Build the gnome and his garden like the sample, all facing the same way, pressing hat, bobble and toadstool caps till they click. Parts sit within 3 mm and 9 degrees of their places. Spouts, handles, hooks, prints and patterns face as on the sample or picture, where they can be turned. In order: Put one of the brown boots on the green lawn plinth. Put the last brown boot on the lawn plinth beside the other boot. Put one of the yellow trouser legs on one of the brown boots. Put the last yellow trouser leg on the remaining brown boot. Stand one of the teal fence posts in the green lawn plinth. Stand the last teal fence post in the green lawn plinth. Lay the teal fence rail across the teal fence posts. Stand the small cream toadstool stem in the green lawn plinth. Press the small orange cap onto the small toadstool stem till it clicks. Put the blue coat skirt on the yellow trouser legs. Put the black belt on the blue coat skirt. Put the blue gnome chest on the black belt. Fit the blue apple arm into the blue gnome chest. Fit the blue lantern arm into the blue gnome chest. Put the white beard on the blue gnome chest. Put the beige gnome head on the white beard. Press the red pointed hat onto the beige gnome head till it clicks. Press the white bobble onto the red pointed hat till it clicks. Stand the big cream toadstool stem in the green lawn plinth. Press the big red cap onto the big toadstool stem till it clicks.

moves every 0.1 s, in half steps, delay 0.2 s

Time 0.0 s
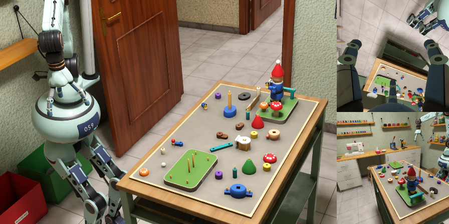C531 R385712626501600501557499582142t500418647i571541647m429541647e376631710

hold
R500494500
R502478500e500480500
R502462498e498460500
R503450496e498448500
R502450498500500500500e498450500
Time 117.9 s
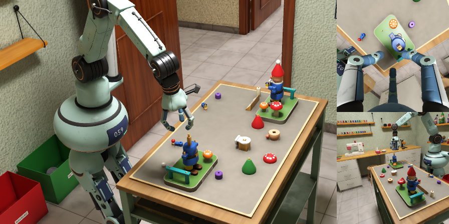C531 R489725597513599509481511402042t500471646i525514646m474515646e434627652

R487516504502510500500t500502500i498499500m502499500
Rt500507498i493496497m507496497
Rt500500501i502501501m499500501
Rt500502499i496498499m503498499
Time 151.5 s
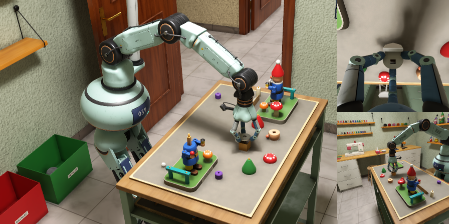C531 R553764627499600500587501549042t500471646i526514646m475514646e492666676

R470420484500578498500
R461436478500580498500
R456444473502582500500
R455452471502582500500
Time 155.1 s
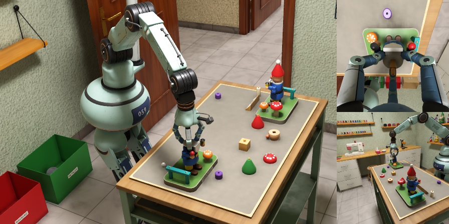C531 R498744594501600502412502452042t500471646i526514646m475514646e462648664

R500500500
hold
Rt500508497i490494497m510496497
Rt500503499i497498499m503498499
Rt500499500i501501500m499500500
R500496500t500497500i502501500m498501500
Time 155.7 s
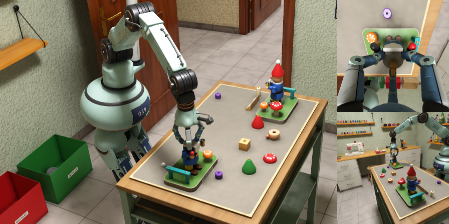C531 R498744594501600501412502452043t500471646i526514646m475515647e462648664

R500494500m498501500
hold
Rt500499500
hold
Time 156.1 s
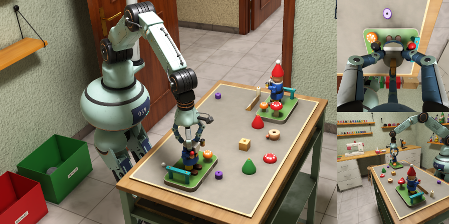C531 R498744594501600501412502452048t500468646i528516647m472516647e462648665

Ri500501500
R500496500
R500476500
R500452500
R506436503
R515434509t500495500i505503500m495503500
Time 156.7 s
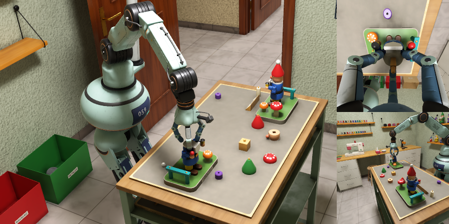C531 R498742594501600501412502452049t500468647i528516647m472516647e461647665

R543460522
R572490538t500496500i504502500
R593516548m499501500
R602528554
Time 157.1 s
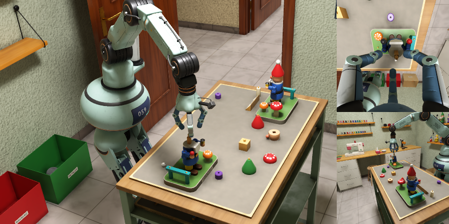C531 R502729596502600501412502452056t500464647i531518647m468518647e462643669

R605538557
R603540557
R602542554500504498500
R602542554498510498500
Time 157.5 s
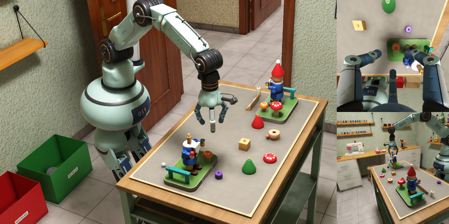C531 R523735608501600501412501452059t500463647i533519647m467519647e472647672

R600542554498518498500
R603544557499524496500
R604544555499530496500
R602544554499532496500
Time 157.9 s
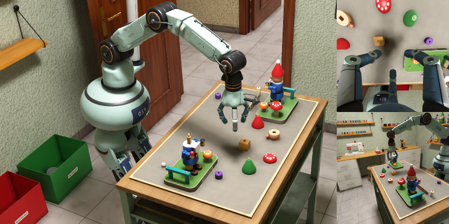C531 R544744619501600501409501458059t500463647i533519647m467519647e484655676

R600546554499532494500
R598548553499532494500
R589546548499528496500
R576546541499522496500
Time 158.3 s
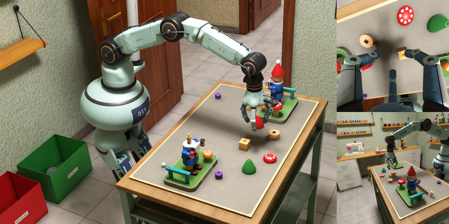C531 R566753631504600499402503480059t500463647i533519647m467519647e496668680

R556542529499514496500
R533534517498508498500
R517522509500504498500
R504508501500502498500
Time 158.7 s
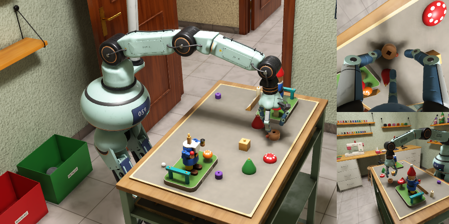C531 R583763640505600498400505497059t500463647i533519647m467519647e505686684

R500500498
hold
R500502500
R498516500
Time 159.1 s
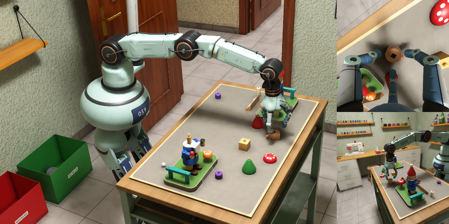C531 R585766641506600497400506499059t500463647i533519647m467519647e506690684

R498530500
R500534498500498502500
R500530500
R500524500
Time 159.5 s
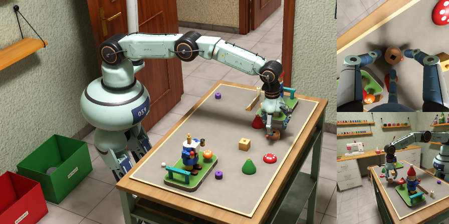C531 R585769641506600497400506499059t500463647i533519647m467519647e506691684

R500518500
hold
R500502500
Rt500506500i495497500m505497500
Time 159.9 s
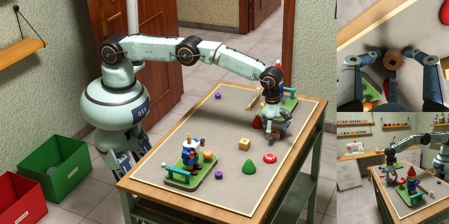C531 R585775641505600497400505498059t500463647i533519647m467519647e507695684

Rt500512500i489494500m511494500
Rt500512500i489494500m511494500
Rt500503499i496498499m504497499
Rt500505498i492495497m508495497
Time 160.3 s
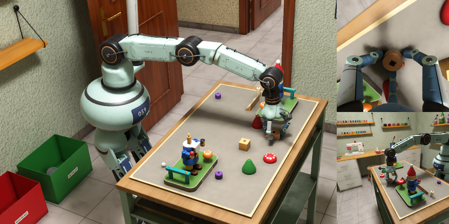C531 R585775641506600497400505498044t500471647i526515647m474515647e507695684

Rt500510496i487492494m513492494
Rt500511496i487492494m514492494
hold
Rm513493495
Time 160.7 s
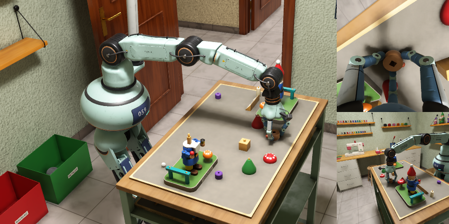C531 R585775641506600497400505498040t500472646i525514646m475514646e507695684

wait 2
R498474500500494500500
R496446497500486502500
R482418488500470502500
R463408481499452504500
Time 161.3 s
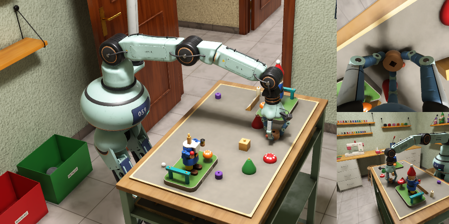C531 R584773641506600497400505497040t500472646i525514646m476514646e506694684

R443406469499438504500
R426420461499430504500
R413430453499424506500
R410442450501422506500
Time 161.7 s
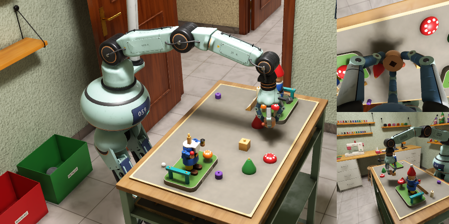C531 R577755637504600498407504464040t500472646i525514646m476514646e501677683

R408452448501418504500
R408460450501418504500
R410464450501418504500
R412466450501418504500
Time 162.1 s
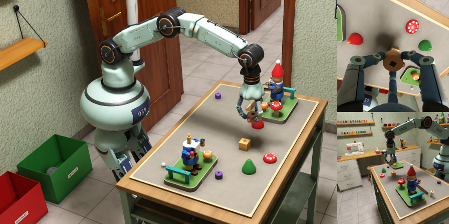C531 R555740625503600500448502414040t500472646i525514646m476514646e487657678

R410464450503418505500
R408464450504418503500
R406464449504420503500
R402462447504418503500
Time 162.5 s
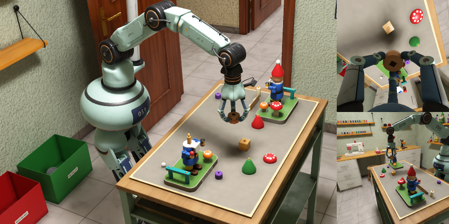C531 R538734616500600502499502400040t500472646i525514646m476514646e480652675

R401466444504422501500
R399468444504424501500
R406480449504436501500
R415492453504448501500
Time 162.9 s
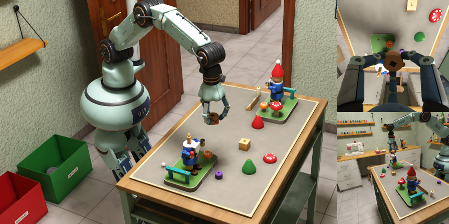C531 R517726604498600505556505417040t500472646i525514646m476514646e469647671

R441510466502464500500
R465522481500476502500
R483520493500486502500
hold
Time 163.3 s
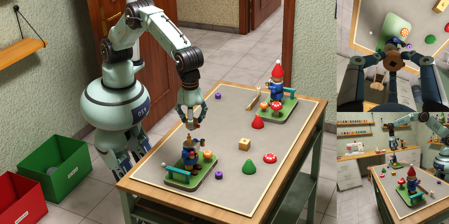C531 R500724594497600506583506445040t500472646i525514646m476514646e462646666

hold
hold
R500506500500502500500
R500512500500504500500
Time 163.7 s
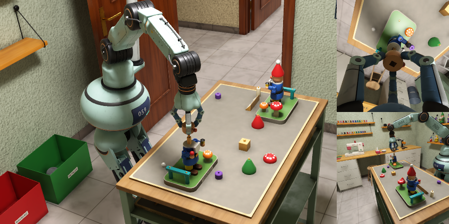C531 R498726593496600506586506450040t500472646i525514646m476514646e461647665

R500520500
R500524500
R500526502
R500528502
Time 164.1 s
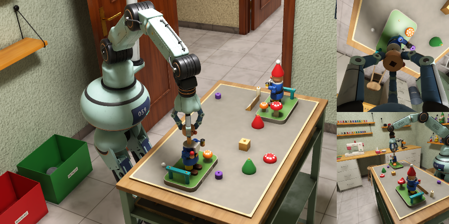C531 R497730593496600506586506449040t500472646i525514646m476514646e462647665

R502532500
R502536500
R500530500
R500518500
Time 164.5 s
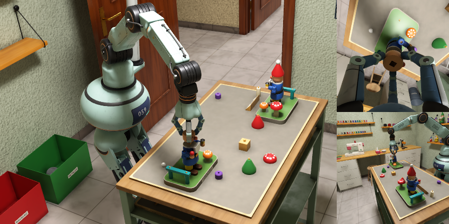C531 R498736594496600506586506449040t500472646i525514646m476514646e462649664

R500508500
Ri488492495m513492494
hold
hold
hold
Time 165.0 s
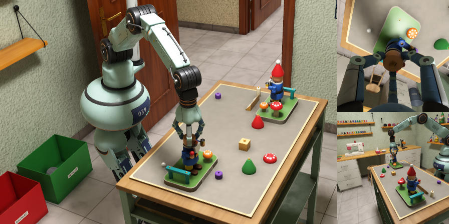C531 R498740594496600506586506449040t500472646i525514646m476514646e463650663

R500500500t500508498i491494497m509494497
R500500500500502500500t500503499i497498499m503498499
R500498500t500499500i501501500m499501500
Rt500497500i503502500m498502500
Rt500497500m497502500
Ri502501500m498501500
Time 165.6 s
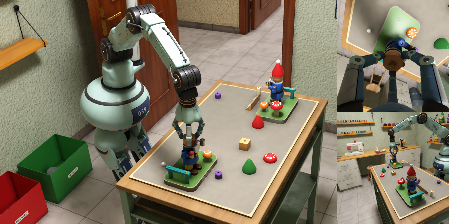C531 R498740594496600506585506448045t500470646i527515646m474515647e463650663

Rt500498500m498501500
hold
R500496500
R500474500t500499500i501501500m499500500
R502450500500502500500
R513440507500504500500
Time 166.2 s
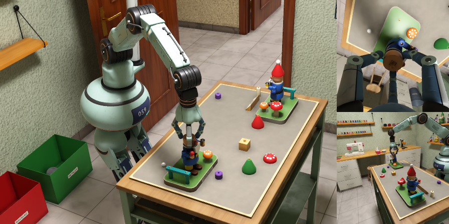C531 R498739594496600506585506448050t500467646i528516646m471517647e463650663

R530444516500506500500t500494500i505503500m495503500
R561466532500510500500t500492500i507504500m493504500
R587492545498512500500
R604516553498514500500
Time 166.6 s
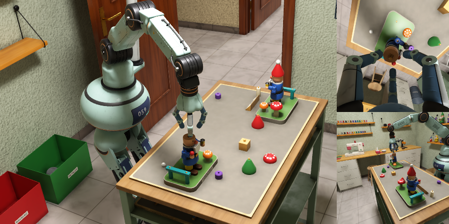C531 R501728595497600506584506446054t500465647i530518646m470517647e463647666

R607526557498518500500
R605534559498520500500
R602536564498520500500
R596538572498520498500
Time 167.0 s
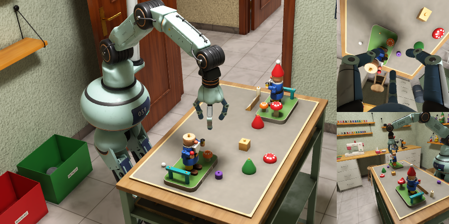C531 R521729606497600505577506437067t500459647i536521646m464520647e472649671

R591536577498520498500
R586536582498520498500
R579536587498520498500
R572536591498520498500
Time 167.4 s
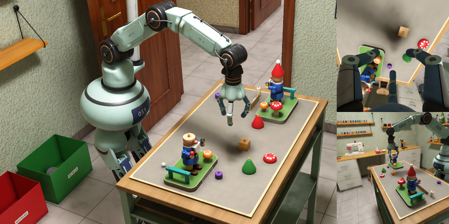C531 R542737622497600504566505425067t500458647i536521646m464521647e483653677

R567536596498520498500
R562536600498518498500
R560540603498518498500
R554540592498516498500
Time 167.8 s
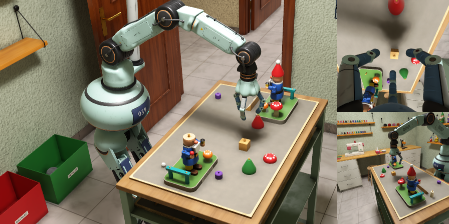C531 R558745641498600502554503416067t500458647i536521646m464521647e491655685

R546540580500512498500
R532538557500508500500
R520534532500506500500
R511522516
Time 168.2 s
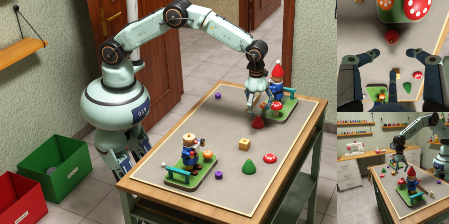C531 R570754662499600501544501410067t500458647i536521646m464521647e498658694

hold
hold
hold
hold
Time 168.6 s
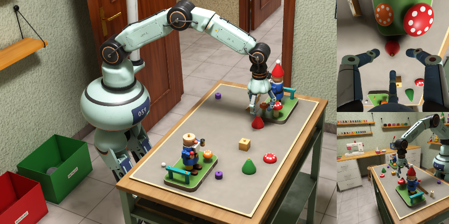C531 R573759666499600501541501409067t500458647i536521646m464521647e501661696

hold
R498532502
R498564502498498500500
R498572502
R498562502500498498500
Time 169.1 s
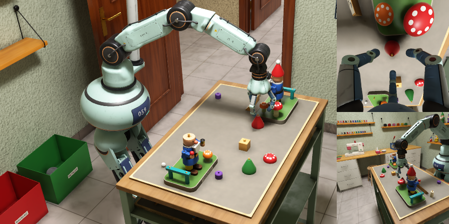C531 R573761666499600501542501409067t500458647i536521646m464521647e501662696

R498550502
R500536502
R500520500
hold
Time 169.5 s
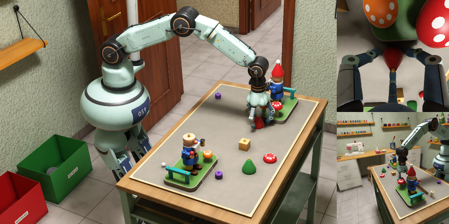C531 R572775666500600501543501410067t500458647i536521646m464521647e504668695

hold
Rt500506500i495497500m505497500
Rt500512500i490494500m510494500
Rt500512500i490494500m510494500
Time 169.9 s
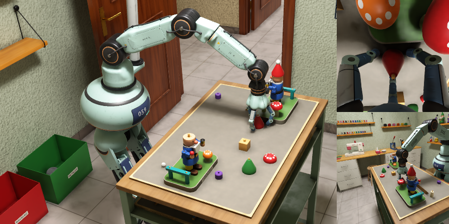C531 R572777666500600501543501410067t500459647i536521646m464520647e504669695

Rt500503499i496498499m504498499
Rt500505498i493496497m508496497
Rt500509496i487492495m513493495
Rt500510497
Ri487493496m513493496
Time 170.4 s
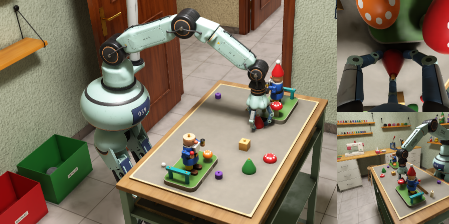C531 R572777666500600501543501410049t500468646i529516646m472516646e504669695

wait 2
R496476497
R490450490
R469432470
R449428449
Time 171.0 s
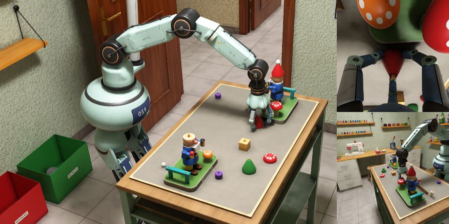C531 R572776666500600501543501410048t500468646i528516646m472516646e504668695

R435430437
R426436429
R423440426
R423442426500502502500
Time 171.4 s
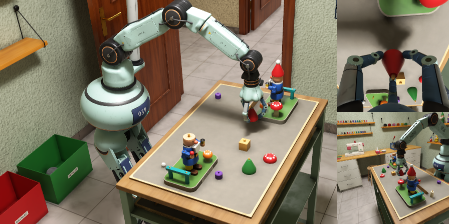C531 R562761657501600501543500410048t500468646i528516646m472516646e495656691

R423444424
R423446424
R423448424
R421446424
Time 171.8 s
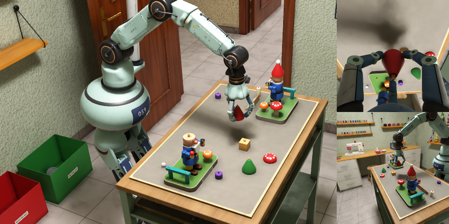C531 R543746638500600501542501409048t500468646i528516646m472516646e481644685

R421446424500502502500
R423446426
R419446423
R419448423
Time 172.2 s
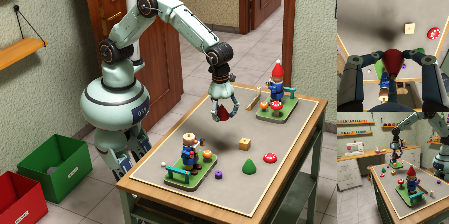C531 R529736624500600501542501409048t500468646i528516646m472516646e473641681

R419454421498502500500
R421464422
R428486429
R438506441
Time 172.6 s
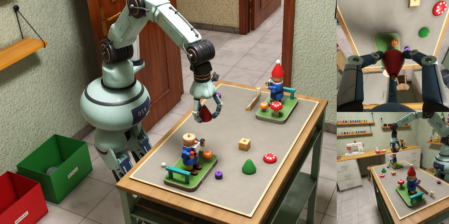C531 R511725607501600501541500409048t500468646i528516646m472516646e464639676

R461526462
R481536480
R495526495
R498508500
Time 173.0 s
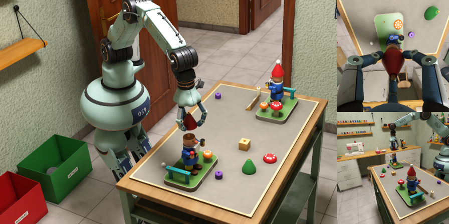C531 R498725594501600501541500409048t500468646i528516646m472516646e460642669

R500500500
hold
hold
R500504500
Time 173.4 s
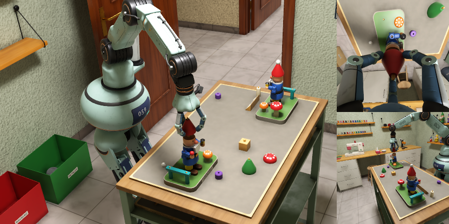C531 R498729594501600500541500409048t500468646i528516646m472516646e460643668

R500508502502502500500
R500512502
R500512500
R500512500
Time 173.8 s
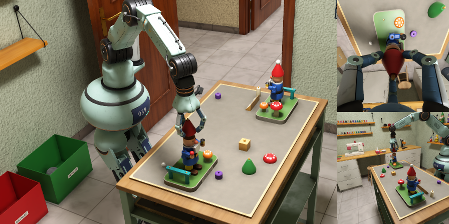C531 R498730594500600501540501408048t500468646i528516646m472516646e460643668

R500510502
R500512502
R500512500
R500512500
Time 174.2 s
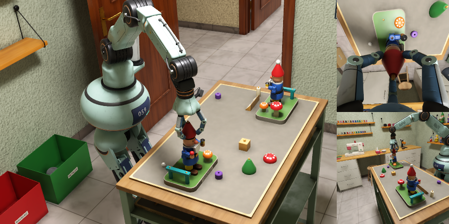C531 R498732594500600501540501408048t500468646i528516646m472516646e460644667

R500510500
R500512500
R500516500
R500516500
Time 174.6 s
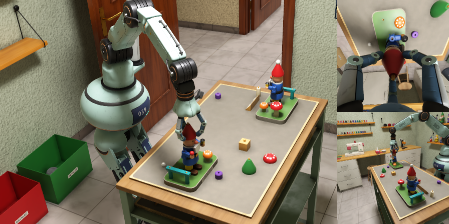C531 R497734594501600501540500408048t500469646i528516646m472516646e461645667

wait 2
Rt500508498i488493496m512493496
R500504500t500504499i494497498m506497498
R502500500t500499500i500501500m500501500
R502500500t500498500i502501500m498501500
Rt500496500i503502500m497502500
